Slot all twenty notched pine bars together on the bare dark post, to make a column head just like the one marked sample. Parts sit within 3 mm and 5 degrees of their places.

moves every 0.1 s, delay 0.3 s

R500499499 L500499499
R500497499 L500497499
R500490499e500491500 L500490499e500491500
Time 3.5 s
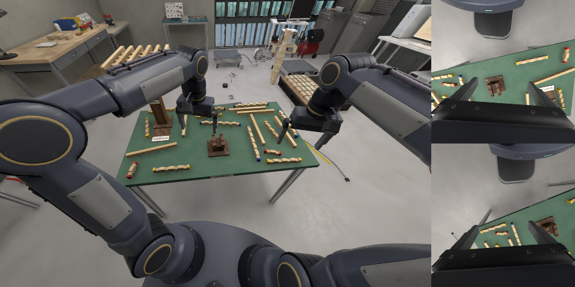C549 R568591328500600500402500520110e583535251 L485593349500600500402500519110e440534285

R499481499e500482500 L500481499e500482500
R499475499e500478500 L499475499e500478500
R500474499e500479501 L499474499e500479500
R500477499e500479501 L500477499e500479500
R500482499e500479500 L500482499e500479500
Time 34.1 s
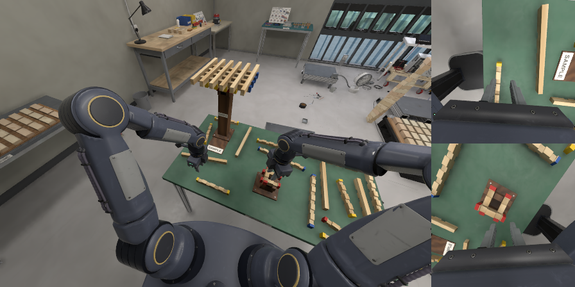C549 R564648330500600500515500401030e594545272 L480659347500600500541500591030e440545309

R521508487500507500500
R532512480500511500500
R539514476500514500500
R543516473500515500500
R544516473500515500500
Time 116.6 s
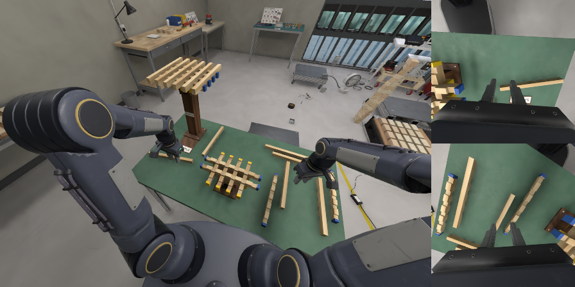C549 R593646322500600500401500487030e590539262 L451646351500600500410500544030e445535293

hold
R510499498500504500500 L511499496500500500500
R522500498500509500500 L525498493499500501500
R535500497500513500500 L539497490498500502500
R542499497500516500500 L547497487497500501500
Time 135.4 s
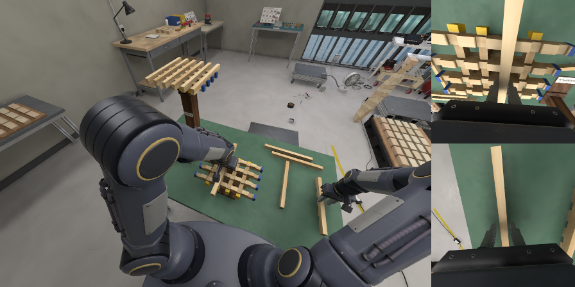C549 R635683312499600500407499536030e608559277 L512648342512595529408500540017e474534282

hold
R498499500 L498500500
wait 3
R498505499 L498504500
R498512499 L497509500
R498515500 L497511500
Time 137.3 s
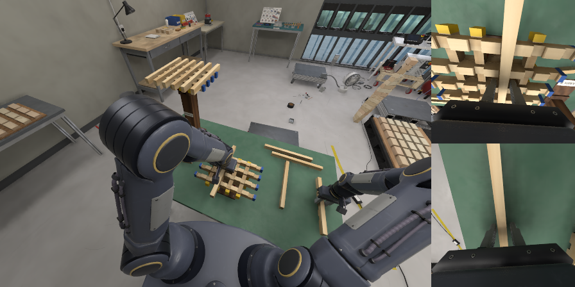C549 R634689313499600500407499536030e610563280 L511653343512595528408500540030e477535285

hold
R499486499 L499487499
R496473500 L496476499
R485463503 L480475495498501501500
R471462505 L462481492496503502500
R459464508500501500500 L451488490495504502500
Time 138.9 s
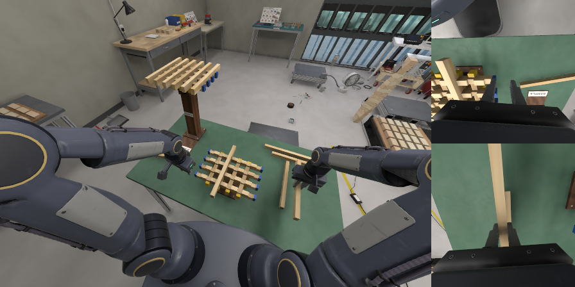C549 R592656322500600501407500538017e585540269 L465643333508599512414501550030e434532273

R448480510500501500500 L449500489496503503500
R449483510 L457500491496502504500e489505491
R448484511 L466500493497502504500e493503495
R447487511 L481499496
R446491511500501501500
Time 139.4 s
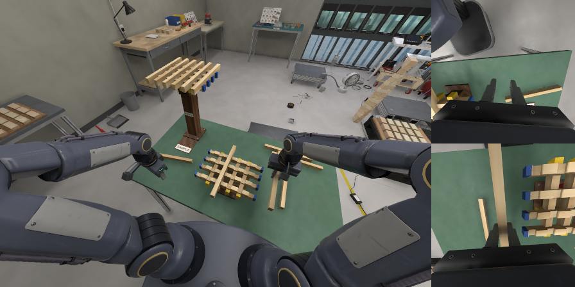C549 R565645328500600500408500539017e577536269 L438643327503600503417501556030e422536265

R446497510
R449502510
R461509507500500500500
R473515505e484509520
R487517502
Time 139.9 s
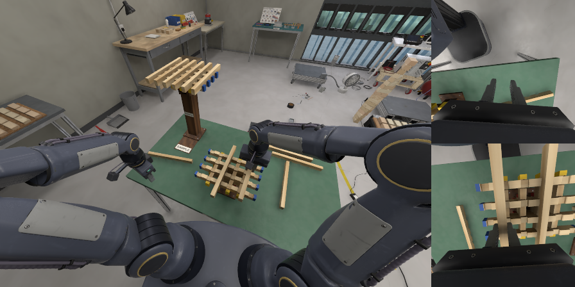C549 R536640334500600500408500540017e566537277 L428643325500600500418500557030e420537263

R497514500
R501507498
hold
hold
hold
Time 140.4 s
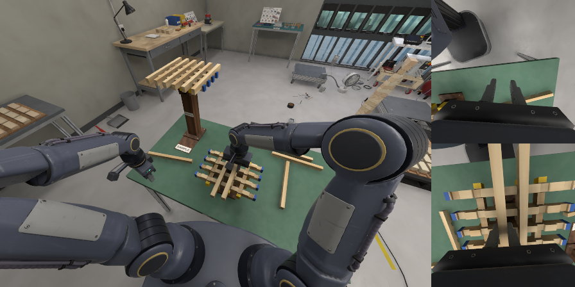C549 R523647337500600500408500540017e558541285 L428643325500600500418500557030e420537263

hold
R502499499
R503499499 L502499499
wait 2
R501500499
hold
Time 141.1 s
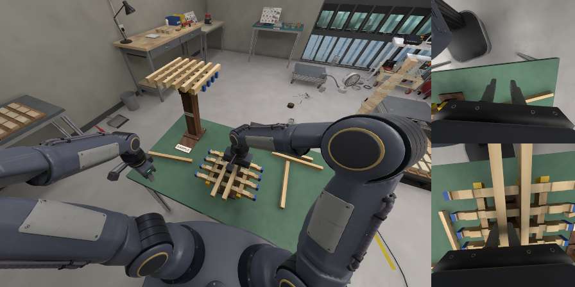C549 R524648337500600500408500540017e558541286 L429643325500600500418500557030e420537263

hold
R500503499
R500508499
R501510499
R501510499501500500513
R501506499
hold
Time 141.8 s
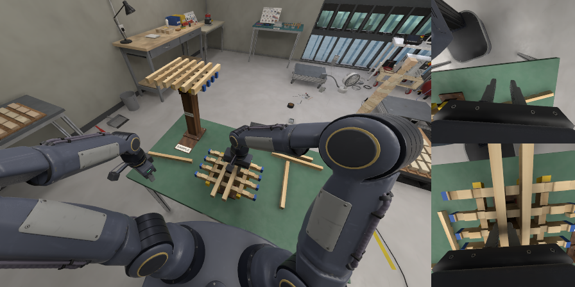C549 R524650337500600500408500540017e557542287 L429643325500600500418500557030e420537263

hold
hold
hold
R500489499
R503478497500499500500
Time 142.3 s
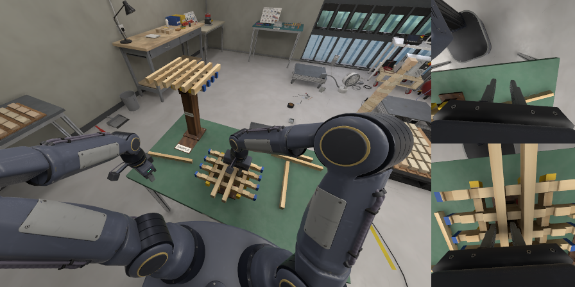C549 R524653337500600501408500540030e557542288 L429643325500600500418500557030e420537263

R514476489500494500500
R527480481500489500500
R536487475500487500500
R539495472500486500500
R540499471500485500500
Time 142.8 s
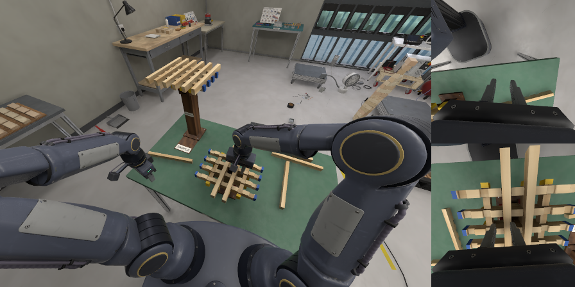C549 R528645334500600501406500535030e560539283 L429643325500600500418500557030e420537263

R541500471499485500500
R540500472499486500500
R539501473500487499500
R533501476500489499500
R526500481499491500500
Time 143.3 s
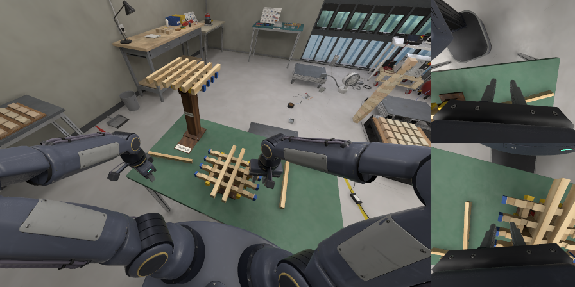C549 R548643320500600500400500508030e575535266 L429643326500600500418500557030e420537263

R514500490499495500500
R505500496
hold
hold
hold
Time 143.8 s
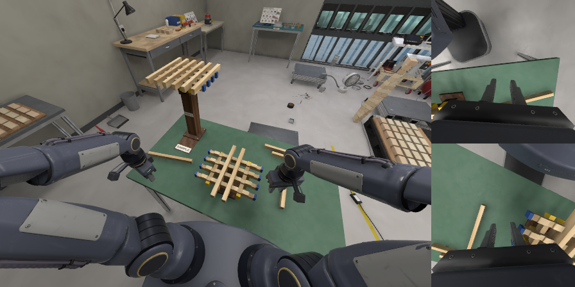C549 R561643311500600500400500492030e581534254 L429643326500600500418500557030e420537264

hold
hold
R499500499
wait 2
R500499499
hold
B500496503
B499485511
B499470523
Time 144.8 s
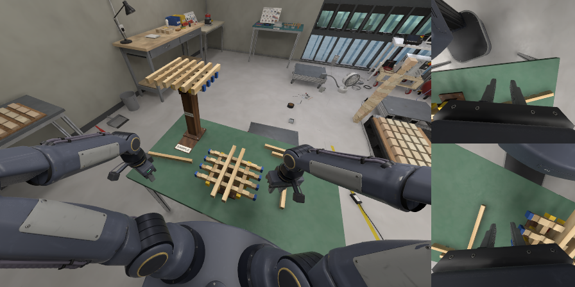C549 R561643311500600500400500493030e581534254 L429643326500600500418500557030e420537263

B499456534
B500448540
B500445543
B499446542
B499455536
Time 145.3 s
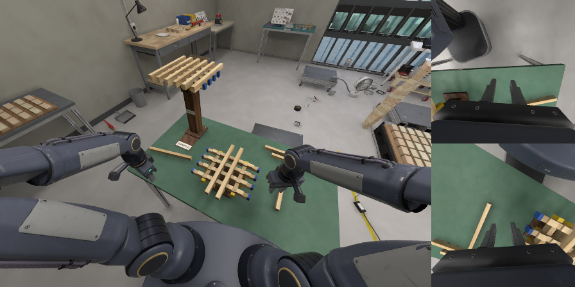C549 R562643311500600500400500493030e579534253 L429643326500600500418500558030e418537265

B499466527
B500482514
hold
hold
hold
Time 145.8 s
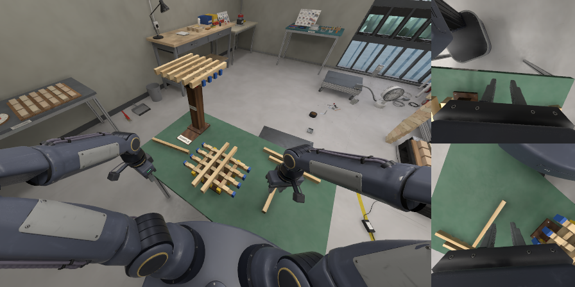C549 R561643311500600500400500493030e579534254 L428643326499600501418499557030e419537264

hold
hold
hold
hold
R507500495500496500500 L513499500
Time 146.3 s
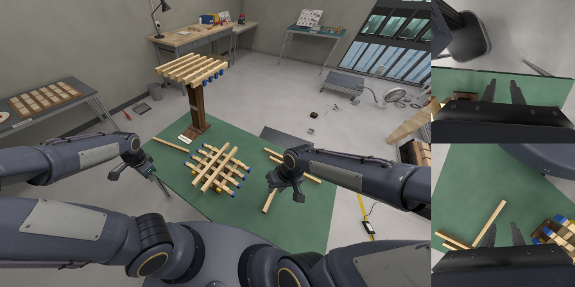C549 R561643311500600500400500493030e581534254 L429643326500600500418500557030e420537263

R515500491500491500500 L527497500
R524499488500486500500 L541496501
R529499485500483500500 L550496501
R531500484500481500500 L554496501
R532500483500481500500 L556496501
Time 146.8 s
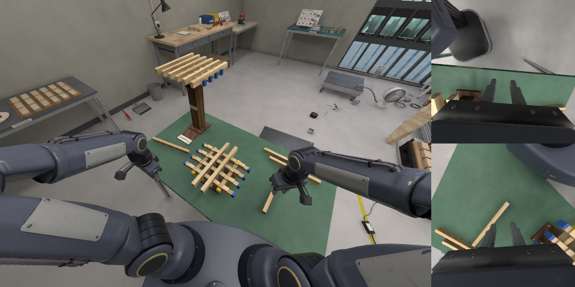C549 R567643308500600500402500480030e582534250 L439642326500600501418499557030e423536266

R531499484500481500500 L554496502
R531499484500481500500 L554496502
R531499484500481499500 L554496502
R531499483500481499500 L555495502e540496511
R531500483500481500500 L555495502e542497509
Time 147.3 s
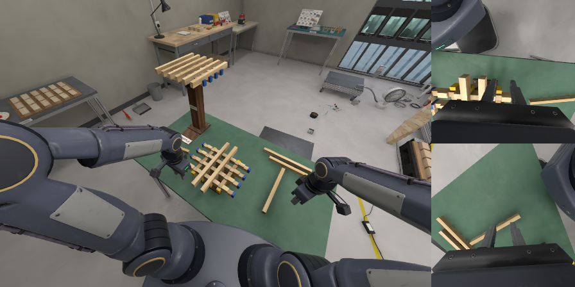C549 R582643300499600500413499451030e583534241 L465641327499600500418499557030e434533273

R530500484500481500500 L554496501
R526499487500484499500 L554497502
R520499489500488499500 L555498502
R510499494500493500500 L553500502
L554502502
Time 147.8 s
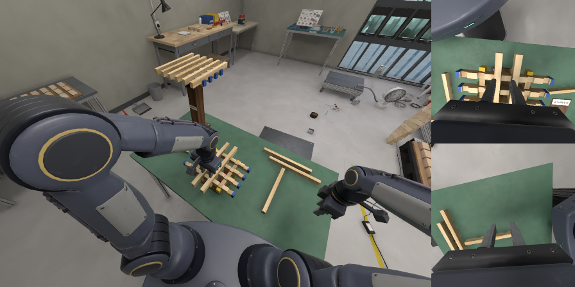C549 R600643291500600500437500422030e581534234 L497639329499600500418499557030e460531280

L553505502
R499500499 L552508502
L551512502e543517506
L551516502
L549520502
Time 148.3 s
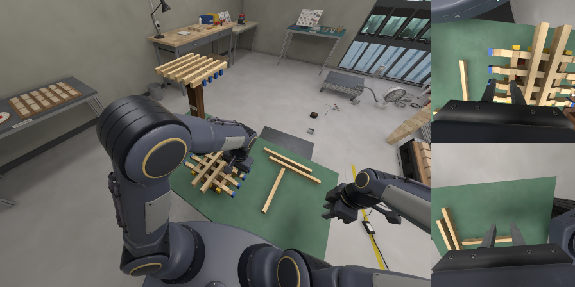C549 R603643290499600500442500419030e581534234 L524640330499600500418499557030e477535284

L546523503
L543527503500500499500
L542532502
L541534502
L540535502
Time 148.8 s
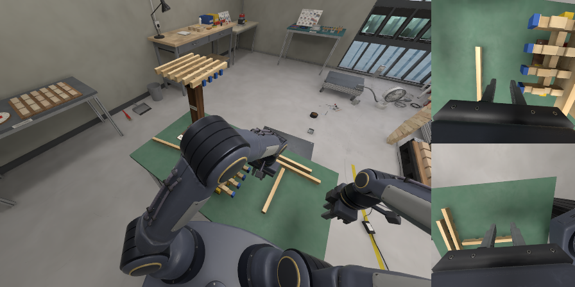C549 R602643290500600500442500419030e581534234 L551651331499600500418499557030e500546288

L538537503
L536537503
L528533502
L519529501
L510522501
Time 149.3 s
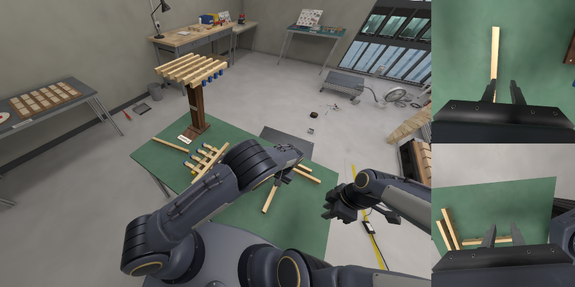C549 R602643290500600500442500419030e581534234 L573670332499600500418499558030e518566293

L503515501
L500506501
hold
hold
hold
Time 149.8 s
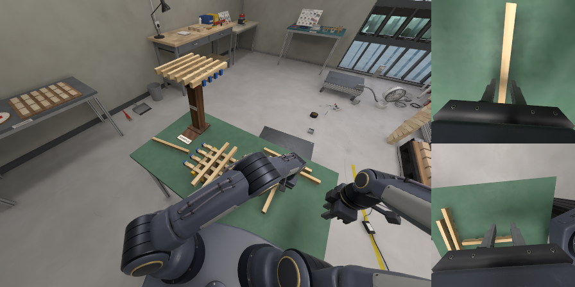C549 R602643290500600500442500419030e580534234 L580683332499600500418499558030e526581296

hold
L498499499
R498499500 L497499499
hold
R498499499
R498499499
hold
L499500500
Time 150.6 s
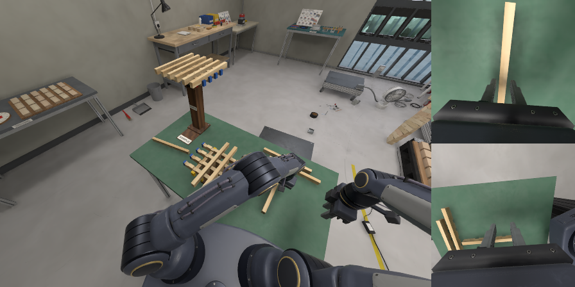C549 R602643290500600500442499419030e580534234 L580683332500600500418499558030e525581296

L498506500
L498512500
L498514499
L499512499
L499507499
hold
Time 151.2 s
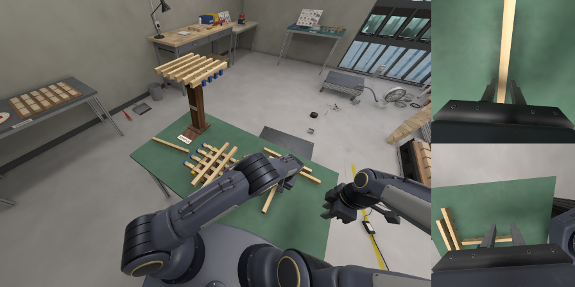C549 R602643290500600500442499419030e580534234 L579687332499600500418499558030e526582296

L499499500
L499499500500500500470
hold
hold
hold
hold
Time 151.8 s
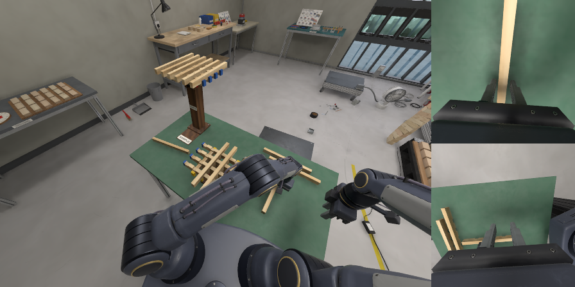C549 R602643290500600500442499419030e580534234 L579689332500600500418499558030e527585297

hold
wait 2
R501504510 L499487500
R503510522 L497474500e496484494
R504515534 L491463501
R506519543 L483456500
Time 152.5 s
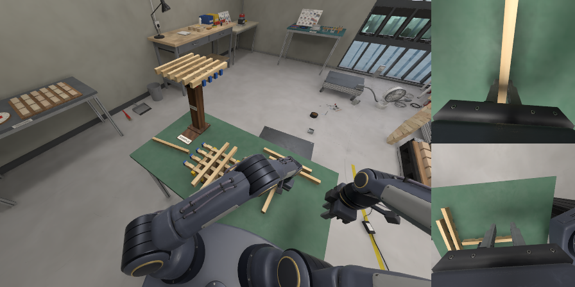C549 R602643290500600500442500419030e580534234 L579689332499600500418499558017e527585297

R508521548 L475453501
R508521548 L469456501
R508520546 L466459501
R508520546 L464459501
R508520546 L463462501
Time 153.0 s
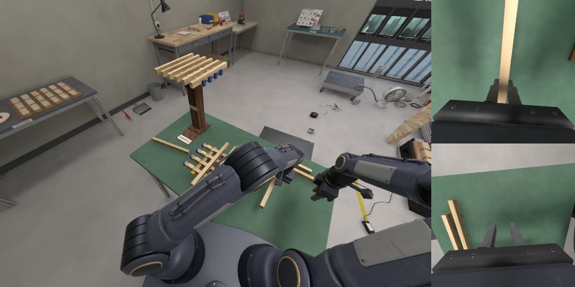C549 R606654314499600499442499419030e588539263 L570666333500600500418500558017e517565293

R508520546 L461464501
R508521547 L458467501
R508521547501500499500 L455472502
R508522547 L451479503e466479493
R508522543 L449487503500501500500
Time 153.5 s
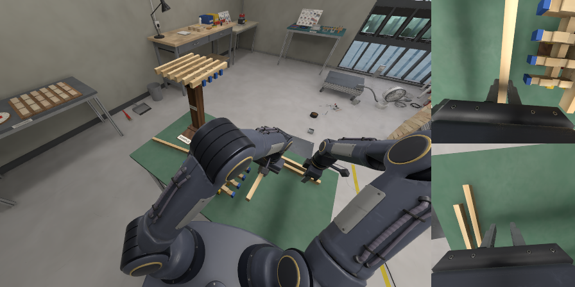C549 R611665337499600499442499419030e591549283 L552648334500600500418500558017e503550290

R507523534 L448494502
R504522524 L449501502
R502517513 L460510501
R501512504 L475516500
R500506500 L488516500
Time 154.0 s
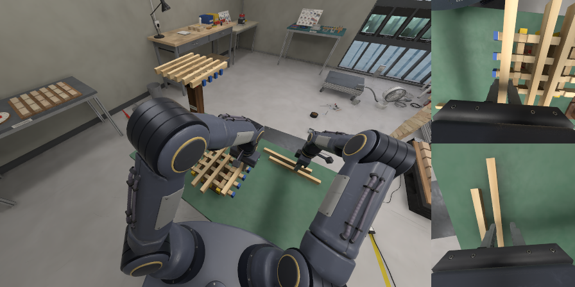C549 R615678359500600499442499419030e594567301 L526640335501600500419500558017e483538287

L495513500
L499507499
L499502499
hold
hold
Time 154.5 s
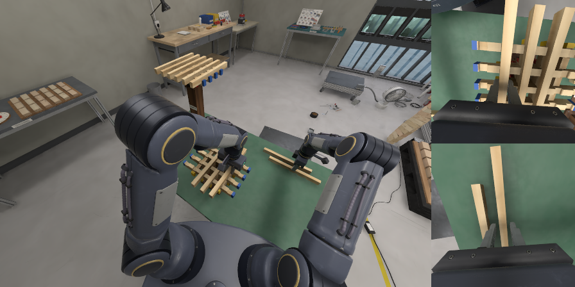C549 R616683361500600500442500419030e595573305 L517648336500600500419500558017e479537290

R499506499 L499504499
R499513499 L499509500
R500516500 L499511500
R499513500 L499510499500499500500
R499507499
L499501499
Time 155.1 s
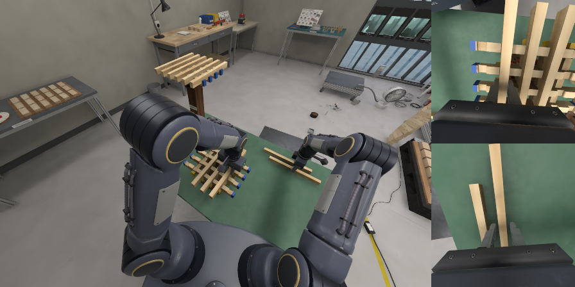C549 R616685361500600500442500419030e595575306 L517650336500600500419500558017e480538291

hold
R499498499501500500470 L499500499500500500513
hold
R499499500500500500500
hold
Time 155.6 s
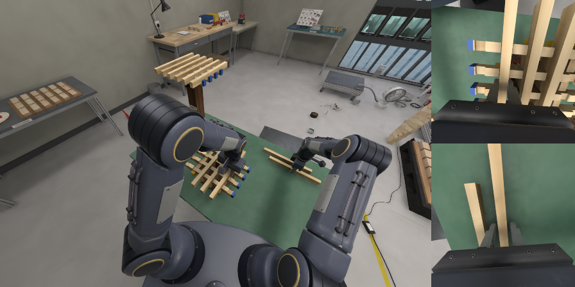C549 R616689361500600500442500419030e595577307 L517653336500600500418500558017e482539292

hold
hold
hold
hold
R499487499 L499486500
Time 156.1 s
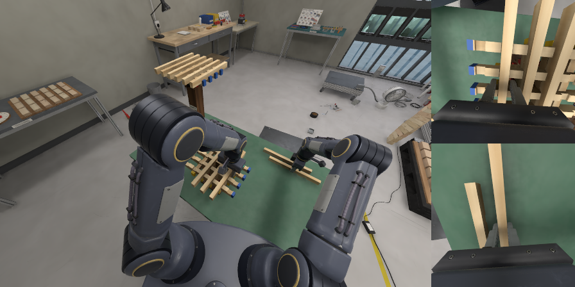C549 R616689361500600500442500419017e595577307 L517653336500600500418500558030e482539292

R497474499500501500500 L495474502500502500500
R487462499500506500500 L481473512500508500500
R474460498500512500500e478471493 L466481525500514500500e475496507
R463462499500515500500 L457489533500517500500e475499514
R457468498499516500500 L455496533500517500500e477502517
R455471498499517500500 L455499534500517500500e479504519
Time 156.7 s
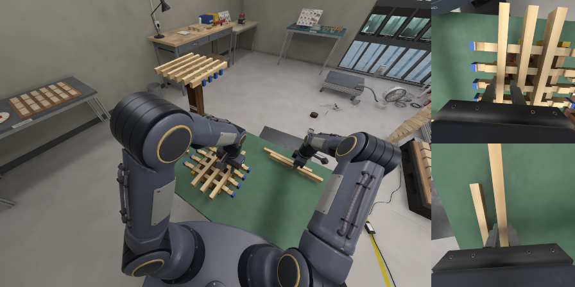C549 R612678361500600501437500423017e590567303 L511644340500600500423500564030e473536292

R454472498500517500500 L455501534500517500500
R453473498500517500500 L454503534501518500500
R452473497500517500500 L454506534501518500500
R452474497500517500500 L456508534500517500500
R453476498500517500500 L457511532500517500500
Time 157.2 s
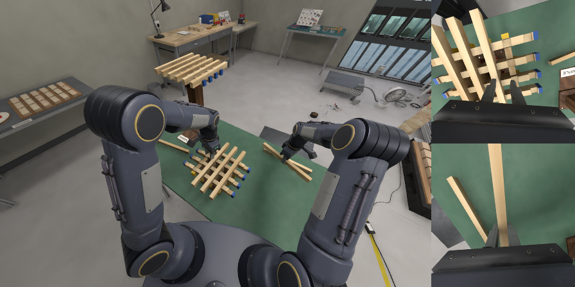C549 R592663361500600500418500443017e578556300 L491642357500600500444500583030e463538299

R452477498500517501500 L457515532501517500500
R451479498500517501500 L457517532501517500500
R451482497499517500500 L460519531501517500500
R449484497499517500500 L459522531500518500500
R448485498500517500500 L459524531500518500500
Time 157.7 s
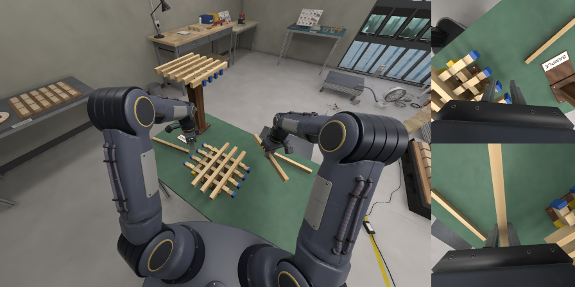C549 R564649360500600501403500475017e561546293 L465649377500600500477500597030e452547314

R449487498500517500500 L461525530501517500500
R449490497500517500500 L463526529501517500500e486533525
R447493497500517501500 L462528529501517500500
R447495498500517501500e466506499 L462529529501517500500
R447497498500517500500 L464530527501517500500
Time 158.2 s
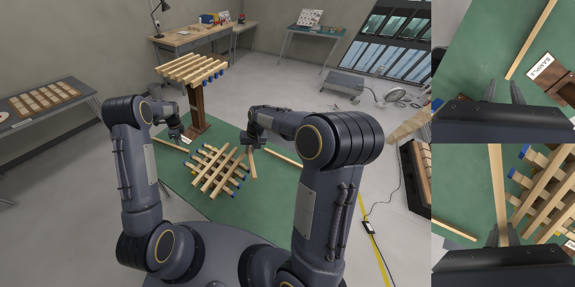C549 R539642359501600500400501503017e549544291 L445660392501600499506501600030e444559326

R447498497500517500500 L472528522501515500500
R448499497501517500500 L480525515501511501500
R448501497501517501500 L491520508501506501500
R450504497500516501500 L498514503
R461510497500513501500 L501507500
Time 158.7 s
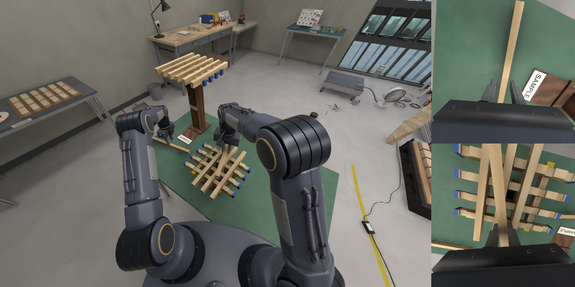C549 R511640358501600500406501534017e531548290 L426676407501600499536501593030e435581338

R476516498500509500500
R489516498
R497513499 L501498499
hold
R501502499
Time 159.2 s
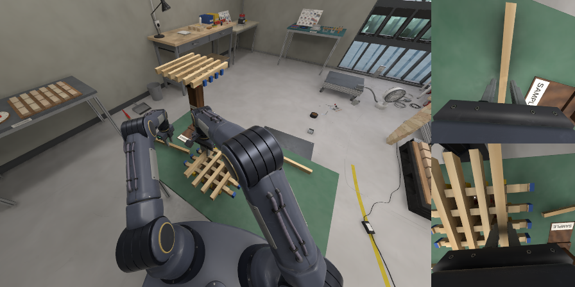C549 R488644358501600500418501558017e517555291 L424683409500600500541500591030e434588340

hold
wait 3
R502499499
R503499498 L502498498
hold
hold
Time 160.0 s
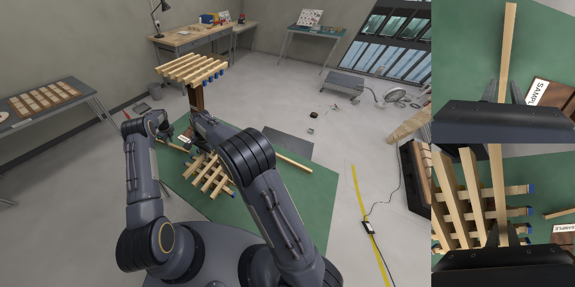C549 R487648358500600500419501558017e515557292 L424683409500600500541500591030e434588340

R501499499 L501499499
hold
R501501499 L501502499
R501505499 L500507499
R501509499501500500500 L500512499
R501511499 L500514499
R501508498 L501511498
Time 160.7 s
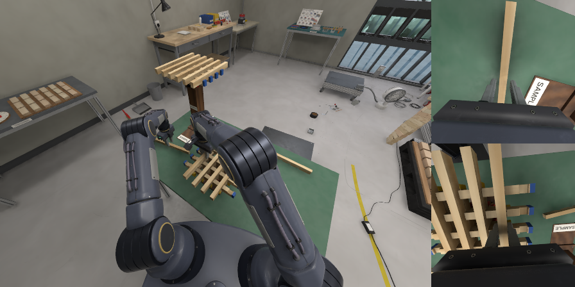C549 R487648358500600500419501558017e516557292 L424683409500600500541500591030e434588340

R501504499
L501500499
hold
R501499499500500500513 L501499499500501500470
hold
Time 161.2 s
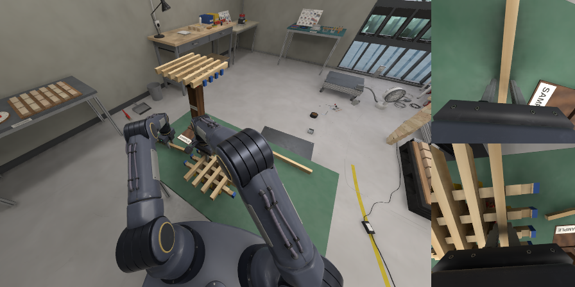C549 R487653357500600500419500558017e515558292 L424690409500600500541500591030e434591341

hold
hold
hold
hold
hold
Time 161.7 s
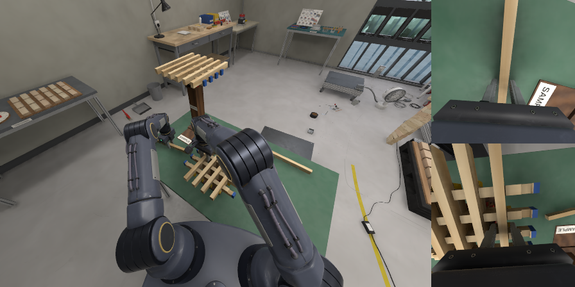C549 R487653358501600500419500558030e515558293 L424690409500600500541500591020e434592342

hold
R501487499 L501487499
R505475499500499500500 L502475498500499500500
R521473502500492500500 L506466494500494500500
R540480505500486500500 L511464489500488500500
R551488507500483500500 L517467486500484500500
R553495507500482500500e529491505 L521471483500483500500
